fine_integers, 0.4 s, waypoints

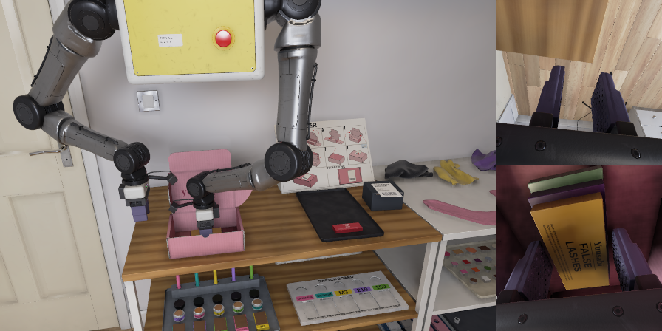R 141 37 41, 0 -1 -100, 99 11 0, 63. L 39 207 177, 0 0 -100, -99 -10 0, 30. Base. Camera -875 -98 677, 93 -1 -37, -2 -100 -3
14070,3695,4062,20954,23330,-68,6300,3949,20709,17675,-23334,21011,-79,3031,0,0,0

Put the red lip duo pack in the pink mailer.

14136,3207,8300,20947,23331,-70,5900,3976,20722,17666,-23339,21013,-70,3031,-2,-17,1
